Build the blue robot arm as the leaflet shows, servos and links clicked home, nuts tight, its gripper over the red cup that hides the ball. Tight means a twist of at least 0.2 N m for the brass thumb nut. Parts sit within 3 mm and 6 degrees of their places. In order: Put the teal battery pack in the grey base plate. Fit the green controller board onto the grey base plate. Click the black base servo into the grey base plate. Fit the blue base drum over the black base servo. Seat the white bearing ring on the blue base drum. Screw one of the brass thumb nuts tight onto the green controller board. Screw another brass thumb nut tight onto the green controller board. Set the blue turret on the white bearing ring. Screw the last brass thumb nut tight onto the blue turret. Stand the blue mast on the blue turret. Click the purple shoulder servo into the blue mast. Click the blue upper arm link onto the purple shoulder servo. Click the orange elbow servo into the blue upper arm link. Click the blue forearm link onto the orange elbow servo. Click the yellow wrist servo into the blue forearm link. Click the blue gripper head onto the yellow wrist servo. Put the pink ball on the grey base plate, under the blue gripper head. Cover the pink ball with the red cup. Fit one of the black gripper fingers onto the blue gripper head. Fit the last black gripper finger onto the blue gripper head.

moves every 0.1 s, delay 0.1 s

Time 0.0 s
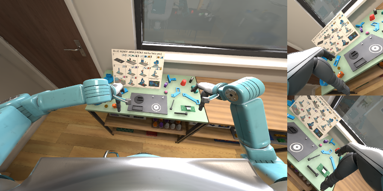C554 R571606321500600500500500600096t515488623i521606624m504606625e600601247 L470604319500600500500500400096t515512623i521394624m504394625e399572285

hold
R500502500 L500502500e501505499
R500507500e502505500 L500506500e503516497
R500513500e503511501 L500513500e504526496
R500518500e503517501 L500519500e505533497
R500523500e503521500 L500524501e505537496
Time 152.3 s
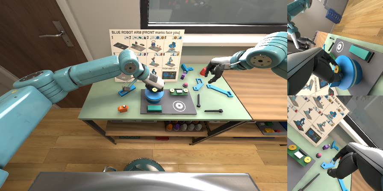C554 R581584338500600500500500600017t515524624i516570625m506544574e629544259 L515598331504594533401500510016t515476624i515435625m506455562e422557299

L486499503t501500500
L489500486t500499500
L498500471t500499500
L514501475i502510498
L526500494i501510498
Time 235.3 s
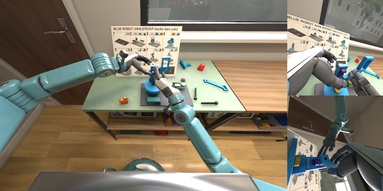C554 R520576340498498600427432497020t515526624i524561626m507562625e578611235 L506577349587550499500499400074t515497624i524409626m507408625e402560289

R500497499
R500499501
R500500504
R500500505
R500500504
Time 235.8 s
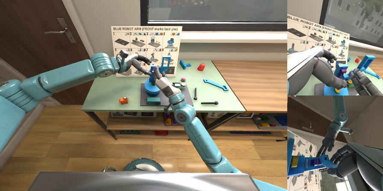C554 R520575341497498600427431497020t515526624i524561626m507562625e577611235 L506577349587550499500499400074t515497624i524409626m507408625e402560289

R500500503
hold
R500501502
hold
hold
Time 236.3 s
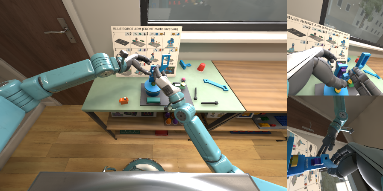C554 R520575342497498600427431497020t515526624i524561626m507562625e577611236 L506577349587550499500499400074t515497624i524409626m507408625e402560289

R500501498
R500501496
R500500495
R500500494
hold
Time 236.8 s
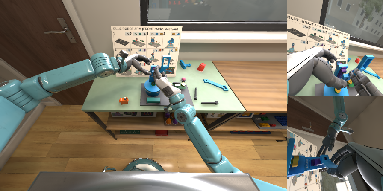C554 R520576340497498600427431497020t515526624i524561626m507562625e577611234 L506577349587550499500499400074t515497624i524409626m507408625e402560289

hold
hold
R500499500
R500498501500500499500
R500498502
R500499503
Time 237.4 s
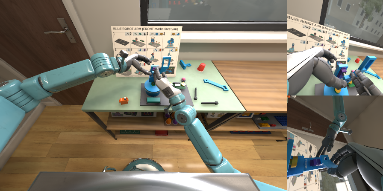C554 R520575339497498600427432497020t515526624i524561626m507562625e577611234 L506577349587550499500499400074t515497624i524409626m507408625e402560289

R500500504
R499500504
R499500504
R500500503
R500500502
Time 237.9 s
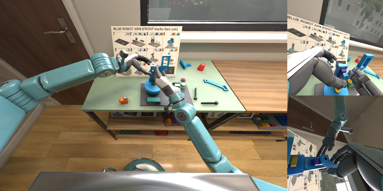C554 R520575341497498600427432497020t515526624i524561626m507562625e577611236 L506577349587550499500499400074t515497624i524409626m507408625e402560289

hold
hold
L503502501t500497500i500502500m500503500
L507504501t500495500i500504500m500505500
L511506502t500495500i500505500m500505500
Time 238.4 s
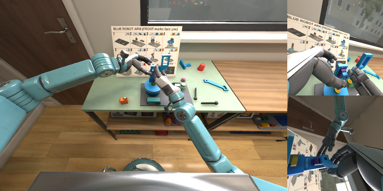C554 R520575342497498600427432497020t515526624i524561626m507562625e577611236 L508578349587550499499499400069t515495624i524411625m507411625e403561289

L512507502t500495500i500505500m500505500
L511506502t500496500i500505500m500505500
L509505501t500496500i500505500m500505500
Lt500496500i500505500m500505500
R500500501 Lt500496500i500505500m500505500
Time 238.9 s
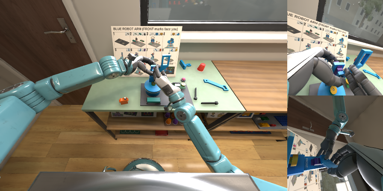C554 R520575342497498600427432497020t515526624i524561626m507562625e577611236 L513580350587550499500499400055t516489624i524419625m507419625e407564291

R500500502 Lt500496500i500505500m500505500
R500500502 Lt500496500i500505500m500505500
R500500502 Lt500496500i500502500m500501500
Li500502500m500502500
Lt500486498i499508499m499508498
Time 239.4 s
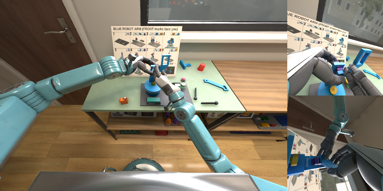C554 R520575342497498600427432497020t515526624i524561626m507562625e577611237 L513580350587550499500499400047t516484624i524422626m507422626e407563291

Lt501474494i498515497m499514496
Lt502465490i498519496m499519494
L500500500
Lt502465489i498521495m500520493
hold
L500500500
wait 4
Lt501482496i499510498m499510497
Lt501500500i500501500m500501500
Lt500501500i500499500m500499500
Lt500501500i500498500m500498500
Lt500501500i500498500m500498500
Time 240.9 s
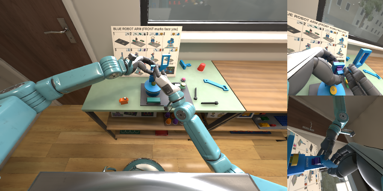C554 R520575342497498600427432497020t515526624i524561626m507562625e577611237 L513580350587550499500499400048t516484624i524422625m507422625e407563291

Lt500502500i500498500m500498500
Lt500509500i500492500m500492500
Lt500513500i500487500m500488500
L497498500m500489500
L494497500i500495500m500495500
R500500498 L491495500
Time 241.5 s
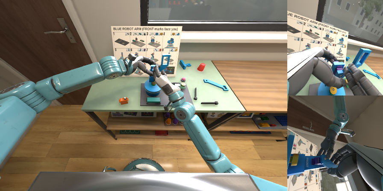C554 R520575342497498600427432497020t515526624i524561626m507562625e577611237 L512580350587550499500499400073t516497624i524409626m507409625e406563291

R500500497 L489494501
R500500497 L490494501
Ri499489496m499492497 L492495500
hold
hold
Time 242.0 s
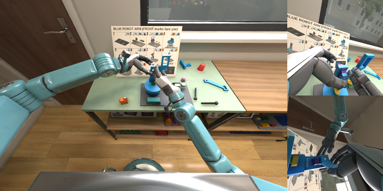C554 R520575342497498600427432497020t515526625i525561626m507562625e577611236 L507577350587550499500499400074t516498624i524408626m507409625e403561289

hold
Rt502515496i498492497m499494497 L495498500t499496500i500502500m500503500
Rt501505499i499497499m500498499 L490494500t499491500i500507500m500508500e491491498
Rt500499500i500501500m500501500 L485489500t500494500i500511500m500510500
R500500498t500499500i500501500m500501500 L483486500500501500500t500495500i500504500m500505500
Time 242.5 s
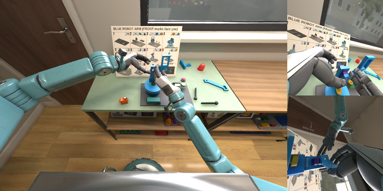C554 R520575342497498600427432497022t515524625i525561626m506563625e577611236 L504575350587550499500499400061t515491624i524415626m507416625e400558288

R500500493t500499500i500502500m500502500 L483484498503505502500t500496500i500504500m500504500
R501500487t500498500i500502500m500502500 L485484497507509505500t500497500i500501500
R502500480t500495500i500508500m500507500 L488489494511515507500t501487499i500508499m500508498
R503501475t500494500i499510500m500509500 L490495493514520509500t500498500i500501500m500502500
R508500476501501500500t500498500m500507500 L491499493514521509500m500498500
